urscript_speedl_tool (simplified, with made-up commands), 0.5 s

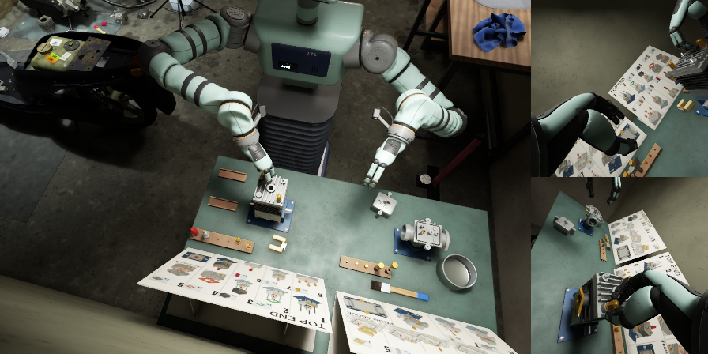R -15 763 409, -2 100 0, 57 1 -82, 18, tips 12 24 105, 20 54 105, 5 55 105. L 263 727 373, -23 90 -37, 46 43 78, 37, tips 12 -14 105, 17 -64 105, 4 -64 106. Base. Camera 969, -1 89 46, 100 1 0

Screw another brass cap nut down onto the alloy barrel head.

right: speedl(in_tool([0.000, 0.002, -0.001, -0.01, 0.00, -1.47]), a=5)
right: rq_move(255)
right: set_thumb([0.000, 0.015, 0.000])
right: set_index([0.000, -0.007, 0.001])
right: set_middle([0.000, -0.013, -0.001])
left: speedl(in_tool([-0.001, 0.000, 0.001, 0.00, 0.00, 0.00]), a=5)
left: rq_move(138)
left: set_thumb([0.000, 0.000, 0.000])
left: set_index([0.000, 0.000, 0.000])
left: set_middle([0.000, 0.000, 0.000])
set_base([0.000, 0.000, 0.000])
